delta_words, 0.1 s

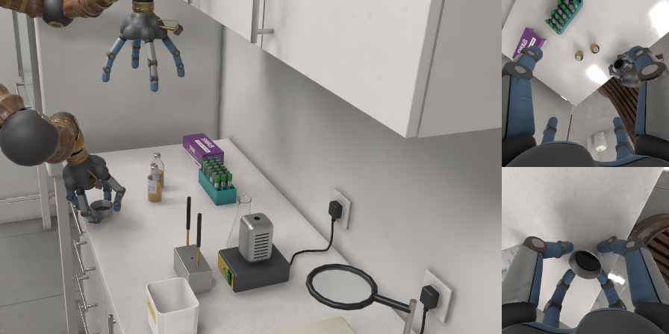R -376 875 1511, 27 94 20, -96 23 18, 68, tips 0 -44 178, 44 0 179, 0 44 179, -44 0 178. L -277 524 1683, 0 100 0, 40 0 -92, 195, tips 0 110 179, 110 0 179, 0 -110 179, -110 0 179. Camera 904, 3 43 90, 100 -6 0

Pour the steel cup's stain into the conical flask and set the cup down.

R close 7t500503500i497500500m500496500r503500500 L right 0 tipaway 0
